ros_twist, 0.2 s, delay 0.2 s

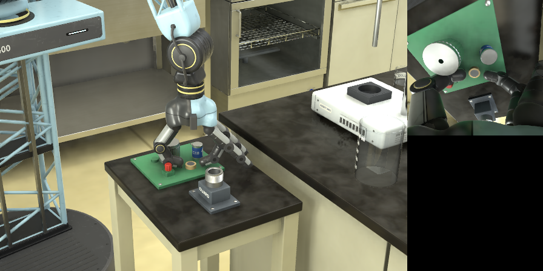R 618 166 7, 0 0 -100, 55 83 0, 35, tips 0 -31 158, 30 125 157, 0 28 160, -30 125 157. Camera 1684 -682 763, -69 57 -45, 64 77 -1

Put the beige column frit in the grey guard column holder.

twist: {linear: {x: 0.000, y: 0.000, z: 0.000}, angular: {x: 0.00, y: 0.00, z: 0.00}}
gripper: {position: 0.024}
thumb: {thumb_x: 0.000, thumb_y: 0.005, thumb_z: 0.000}
index: {index_x: 0.000, index_y: 0.000, index_z: 0.000}
middle: {middle_x: 0.000, middle_y: -0.005, middle_z: 0.000}
ring: {ring_x: 0.000, ring_y: 0.000, ring_z: 0.000}
